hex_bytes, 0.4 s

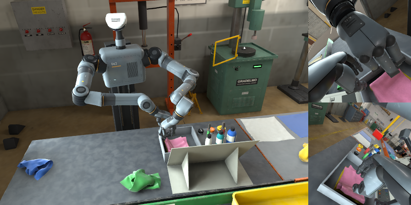R 42 810 1109, 7 100 1, 99 -7 13, 29, tips 17 24 123, 26 70 124, 6 69 124, -13 40 67. L 54 810 1022, 7 100 0, 99 -7 12, 28, tips 17 -24 124, 26 -69 125, 6 -69 125, -13 -40 67. Base. Camera 1782, -2 50 87, 100 4 0

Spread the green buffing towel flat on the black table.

7F461B7F382C7E6900AB18017E580080680D8008008157FF8008008007B67017F18548086C8B817FE7F28027FC81080980080C800800800800800800800
